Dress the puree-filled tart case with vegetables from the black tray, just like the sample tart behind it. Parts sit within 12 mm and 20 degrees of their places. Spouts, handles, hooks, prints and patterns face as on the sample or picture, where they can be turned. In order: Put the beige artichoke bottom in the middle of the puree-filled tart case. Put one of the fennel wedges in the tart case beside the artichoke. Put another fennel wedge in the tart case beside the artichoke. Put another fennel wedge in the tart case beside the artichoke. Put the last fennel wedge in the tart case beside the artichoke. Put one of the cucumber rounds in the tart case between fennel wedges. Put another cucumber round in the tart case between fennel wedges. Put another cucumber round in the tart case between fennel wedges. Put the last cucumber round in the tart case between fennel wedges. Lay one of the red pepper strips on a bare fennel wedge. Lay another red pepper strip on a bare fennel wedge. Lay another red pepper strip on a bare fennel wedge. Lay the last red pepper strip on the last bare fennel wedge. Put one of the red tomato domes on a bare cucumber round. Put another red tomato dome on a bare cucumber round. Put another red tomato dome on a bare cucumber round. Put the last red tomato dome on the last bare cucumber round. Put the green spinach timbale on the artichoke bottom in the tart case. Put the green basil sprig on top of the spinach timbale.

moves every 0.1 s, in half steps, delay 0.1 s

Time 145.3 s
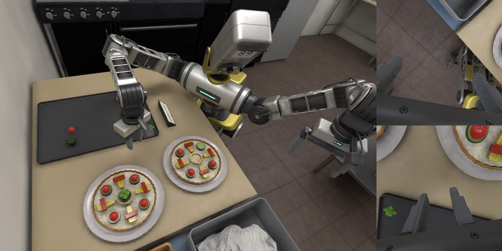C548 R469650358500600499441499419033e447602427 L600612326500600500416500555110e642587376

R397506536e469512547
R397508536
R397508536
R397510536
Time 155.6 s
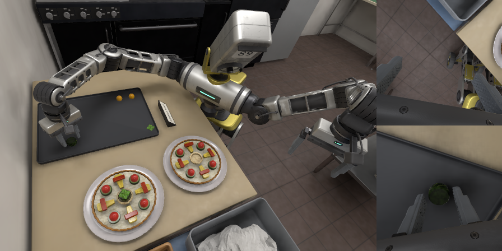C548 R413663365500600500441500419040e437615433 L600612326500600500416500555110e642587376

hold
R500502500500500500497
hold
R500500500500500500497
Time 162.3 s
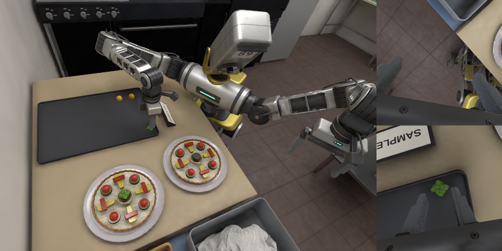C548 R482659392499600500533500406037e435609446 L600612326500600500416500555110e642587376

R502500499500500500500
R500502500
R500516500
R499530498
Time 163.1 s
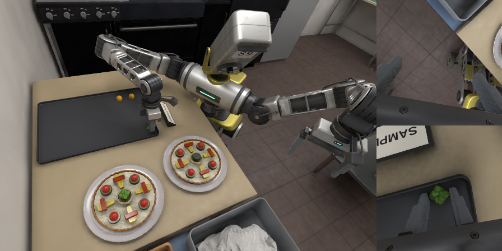C548 R482666392500600500535500406032e434612445 L600612326500600500416500555110e642587376

hold
hold
hold
R500500500500502500497
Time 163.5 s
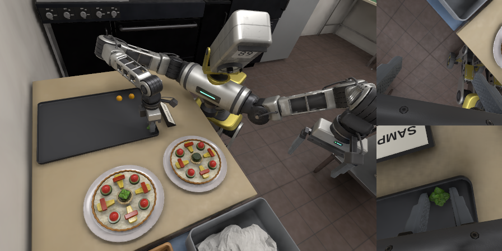C548 R482667392500600500535500406032e433613445 L600612326500600500416500555110e642587376

hold
hold
hold
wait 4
R500486500
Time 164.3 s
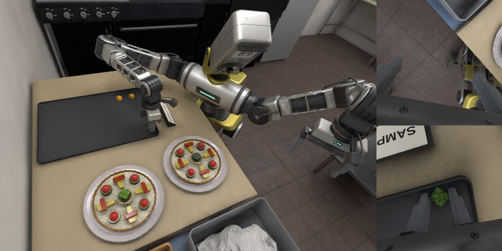C548 R482667392500600500534500406029e433613445 L600612326500600500416500555110e642587376

R503472497
R512456490
R525444480500498500500e522464477
R548448461500496500500e537458451
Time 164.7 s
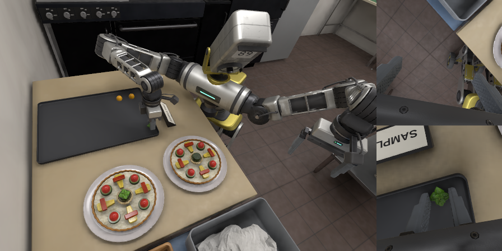C548 R483661391500600500534500406029e435610444 L600612326500600500416500555110e642587376

R569462443500496500500e551462427
R580472434500496500500
R582476432500496500500
R583480434499496498500
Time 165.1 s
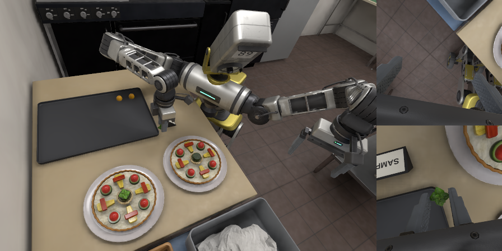C548 R497652380499600500536501407029e445602430 L601612325500600500416500555110e642587376

R583486431497496500500
R582492432498496501500e580490434
R579496435500494500500e582494440
R568502444
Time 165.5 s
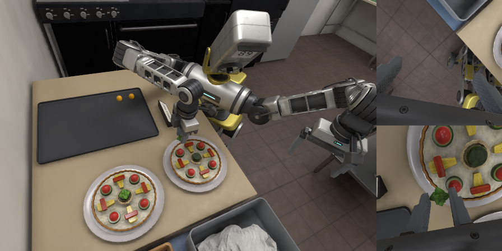C548 R515648365499600500539501408029e462599413 L600612326500600500416500555110e642587376

R553508454499496498500
R536512468
R522512482497498500500
R509508492
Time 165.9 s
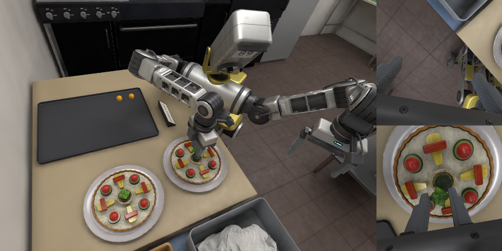C548 R527650355500600501542501409029e475601404 L601612325500600500416500555110e642587376

R502502496500498500500
hold
hold
R500510503
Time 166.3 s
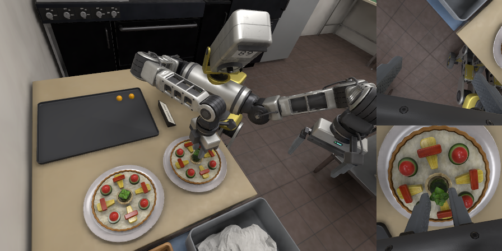C548 R528651354500600500543500410029e476601403 L600612325500600500416500555110e642587376

R500522503
R498524501
R500518500
R500512500
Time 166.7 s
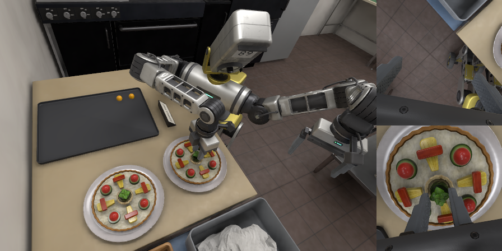C548 R528654354500600500543500410029e475603403 L600612325500600500416500555110e642587376

R500506500499500498510
R500502500
hold
hold
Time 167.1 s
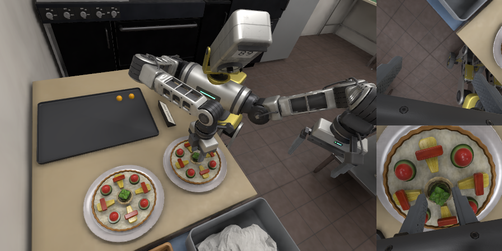C548 R528656354500600499543499410039e474604403 L600612326500600500416500555110e642587376

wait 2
R500486500
R501470502
R505446503
R514424507500500500540
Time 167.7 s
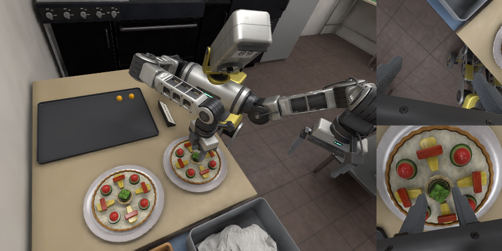C548 R528653354500600499543499410039e475602403 L600612325500600500416500555110e642587376

R526410512500500500540
R538408518500500500540
R539418519500500500540e548460515
R534434516500500500531
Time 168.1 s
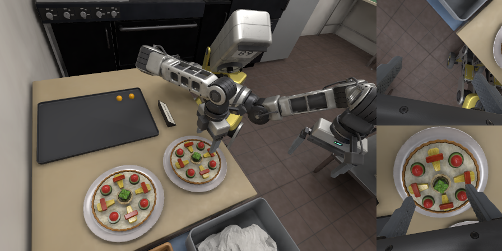C548 R533634357500600499543499410079e482595405 L600612326500600500416500555110e642587376

R525454511
R516472507
R508488504
hold
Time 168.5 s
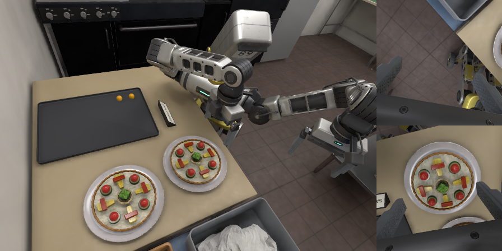C548 R539623359500600499543499410110e489590407 L601612326500600500416500555110e642587376

hold
hold
hold
hold
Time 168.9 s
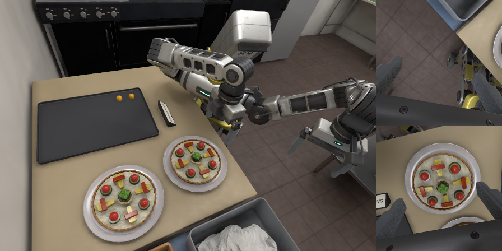C548 R539623360500600499543499410110e490590407 L600612326500600500416500555110e642587376

hold
hold
hold
hold
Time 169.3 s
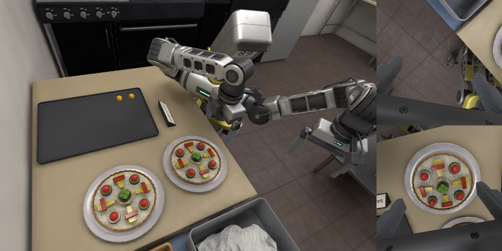C548 R539623360500600499543499410110e489590407 L600612326500600500416500555110e642587376

done
